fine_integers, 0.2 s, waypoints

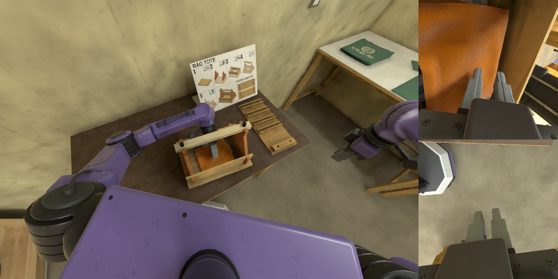R 397 -402 242, 0 -1 -100, 78 -63 1, 14. L 390 42 67, -55 -34 -76, -65 -40 65, 20. Base. Head 11 61. Camera 115 13 703, 48 10 -87, 20 -98 0
39728,-40152,24173,28286,13516,21,1365,38980,4233,6738,21732,-12095,-4451,2030,0,0,0,2007,10567

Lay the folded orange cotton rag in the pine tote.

39736,-40157,24169,28285,13515,20,1365,38066,3605,6977,20772,-11561,-5009,2030,1,0,-1,1997,10564
